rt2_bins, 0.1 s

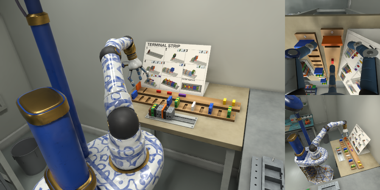R 499 402 81, 8 -23 -97, 98 -17 12, 90, tips 0 -53 146, 46 26 147, -46 26 147. Base. Camera -259 -495 675, 56 65 -51, 72 -68 -9

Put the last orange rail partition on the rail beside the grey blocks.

0 128 128 124 128 128 128 105 128 133 127 124 126 128 132 126 128 128 128 128
